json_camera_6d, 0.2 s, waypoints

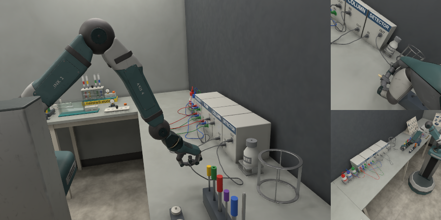R 100 228 917, 6 89 46, 98 -13 12, 2, tips 21 34 106, 19 57 107, 6 45 62. Base. Camera 588, -8 -95 -30
{"arm": {"position": [0.100, 0.228, 0.917], "rotation": [-0.165, -0.447, 0.879, 0.985, -0.127, 0.121], "gripper": 0.002, "thumb": [0.021, 0.034, 0.106], "index": [0.019, 0.057, 0.107], "middle": [0.006, 0.045, 0.062]}, "base": [0.000, 0.000, 0.000]}

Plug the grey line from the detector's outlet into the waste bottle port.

{"arm": {"position": [0.109, 0.220, 0.918], "rotation": [-0.229, -0.405, 0.885, 0.967, -0.195, 0.161], "gripper": 0.000, "thumb": [0.021, 0.046, 0.100], "index": [0.021, 0.045, 0.101], "middle": [0.006, 0.045, 0.062]}, "base": [0.000, 0.000, -0.001]}
